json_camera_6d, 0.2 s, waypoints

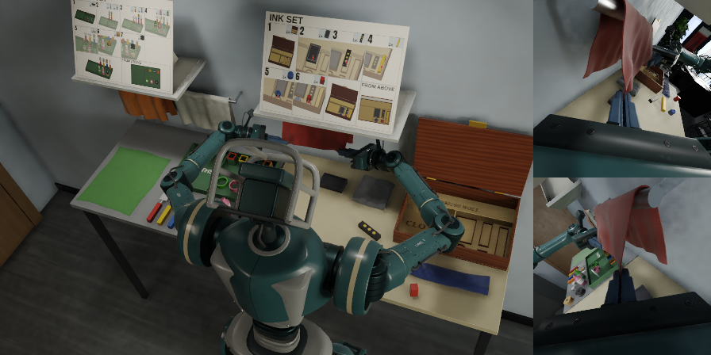R 258 -87 1789, -68 -20 70, 71 -40 58, 2. L 63 -125 1880, 98 18 4, -7 55 -83, 2. Base. Camera 1512, -15 -65 -75
{"right": {"position": [0.258, -0.087, 1.789], "rotation": [-0.165, -0.896, -0.411, 0.711, -0.397, 0.581], "gripper": 0.002}, "left": {"position": [0.063, -0.125, 1.880], "rotation": [0.169, -0.814, -0.555, -0.071, 0.552, -0.831], "gripper": 0.002}, "base": [0.000, 0.000, 0.000]}

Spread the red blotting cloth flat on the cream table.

{"right": {"position": [0.252, -0.077, 1.776], "rotation": [-0.059, -0.943, -0.327, 0.706, -0.271, 0.655], "gripper": 0.000}, "left": {"position": [0.054, -0.116, 1.865], "rotation": [0.182, -0.884, -0.430, -0.072, 0.424, -0.903], "gripper": 0.000}, "base": [0.000, 0.000, 0.001]}
